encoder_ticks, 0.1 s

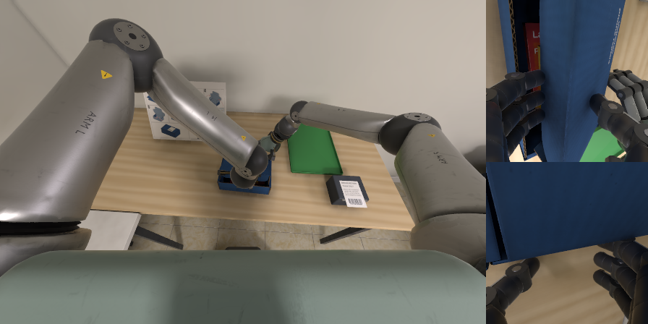R joints 77 29 -101 75 -52 10 47, 598 -79 42, 2 43 -90, 1 91 43, 56, tips 0 -38 145, 23 36 147, 0 36 147, -23 35 147. L joints 106 -5 -126 118 -63 -31 23, 464 -15 114, 52 -4 -85, 85 -11 52, 45, tips 0 33 145, 23 -30 146, 0 -31 147, -23 -30 146. Torso joints 783. Base. Head 0 56. Camera 127 -2 698, 56 0 -83, 0 -100 0
2929,2380,903,2906,1458,2162,2587,56,0,-38,145,23,36,147,0,36,147,-23,35,147,3249,1994,610,3385,1335,1695,2314,45,0,33,145,23,-30,146,0,-31,147,-23,-30,146,783,0,0,2048,2047,2685

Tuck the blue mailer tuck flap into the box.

2929,2381,903,2908,1458,2161,2587,56,0,-38,145,23,36,147,0,36,147,-23,35,146,3243,2004,615,3382,1346,1723,2293,29,0,27,144,23,-28,146,0,-28,147,-23,-28,146,783,0,0,2048,2046,2685
